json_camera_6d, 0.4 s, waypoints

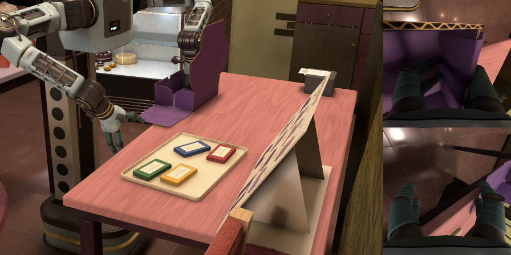R -199 28 1481, 40 55 74, 35 -83 43, 112, tips 18 -66 131, 19 66 131, -19 66 131, -19 -66 131. L 25 -167 1841, 16 67 73, 39 -72 57, 3, tips 19 6 129, 19 -13 125, -19 -14 125, -19 6 129. Base. Camera 1366, 3 -92 -39
{"right": {"position": [-0.199, 0.028, 1.481], "rotation": [-0.848, -0.089, 0.523, 0.352, -0.831, 0.430], "gripper": 0.112, "thumb": [0.018, -0.066, 0.131], "index": [0.019, 0.066, 0.131], "middle": [-0.019, 0.066, 0.131], "ring": [-0.019, -0.066, 0.131]}, "left": {"position": [0.025, -0.167, 1.841], "rotation": [-0.906, -0.192, 0.377, 0.391, -0.719, 0.575], "gripper": 0.003, "thumb": [0.019, 0.006, 0.129], "index": [0.019, -0.013, 0.125], "middle": [-0.019, -0.014, 0.125], "ring": [-0.019, 0.006, 0.129]}, "base": [0.000, 0.000, 0.000]}

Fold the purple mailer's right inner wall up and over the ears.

{"right": {"position": [-0.200, 0.060, 1.493], "rotation": [-0.848, -0.090, 0.522, 0.353, -0.831, 0.429], "gripper": 0.111, "thumb": [0.018, -0.066, 0.131], "index": [0.019, 0.065, 0.131], "middle": [-0.019, 0.066, 0.131], "ring": [-0.019, -0.066, 0.131]}, "left": {"position": [0.025, -0.161, 1.843], "rotation": [-0.905, -0.195, 0.378, 0.389, -0.737, 0.552], "gripper": 0.000, "thumb": [0.019, -0.016, 0.114], "index": [0.019, 0.006, 0.117], "middle": [-0.019, 0.005, 0.117], "ring": [-0.019, -0.027, 0.104]}, "base": [0.000, 0.000, -0.001]}
